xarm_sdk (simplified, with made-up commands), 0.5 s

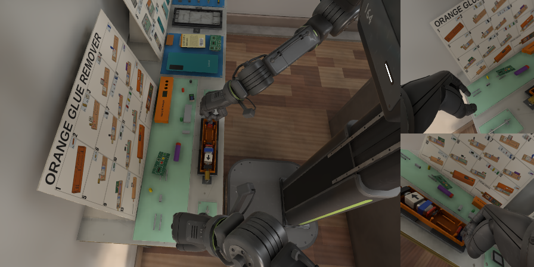R 347 -81 22, 1 13 -99, 100 -4 1, 0, tips 18 36 68, 15 37 103, 5 36 62, -9 34 56, -19 33 50. L 381 220 128, 1 -21 -98, -100 0 -1, 9, tips 12 -24 105, 13 -55 105, 6 -36 62, -8 -34 55, -18 -32 50. Base. Camera 369 298 687, 1 -45 -89, -100 -6 2
right.set_servo_cartesian([347.4, -81.4, 21.6, 179.6, -7.5, 87.6])
right.set_gripper_position(0)
right.move_thumb(18.0, 36.4, 67.7)
right.move_index(15.0, 37.0, 103.4)
right.move_middle(4.9, 36.4, 62.2)
right.move_ring(-8.6, 33.7, 55.6)
right.move_little(-18.9, 32.5, 50.0)
left.set_servo_cartesian([381.1, 220.2, 128.2, -179.6, -12.0, -90.2])
left.set_gripper_position(97)
left.move_thumb(12.4, -23.7, 104.6)
left.move_index(12.8, -55.0, 105.3)
left.move_middle(5.7, -35.9, 61.8)
left.move_ring(-8.3, -33.9, 55.4)
left.move_little(-17.9, -32.3, 50.0)
base.move(0.0, 0.0, 0.0)

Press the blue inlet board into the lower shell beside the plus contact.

right.set_servo_cartesian([345.7, -81.4, 50.5, 180.1, -7.3, 87.5])
right.move_thumb(17.8, 37.3, 68.1)
right.move_index(14.0, 45.0, 105.4)
right.move_ring(-8.7, 33.5, 56.3)
right.move_little(-18.9, 32.5, 49.9)
left.set_servo_cartesian([382.4, 220.3, 127.8, -179.7, -11.9, -90.2])
left.set_gripper_position(100)
left.move_thumb(12.3, -23.3, 104.9)
left.move_index(12.4, -54.3, 105.5)
left.move_middle(5.6, -36.2, 61.3)
left.move_little(-17.5, -32.3, 49.7)
base.move(0.0, 0.1, 0.0)
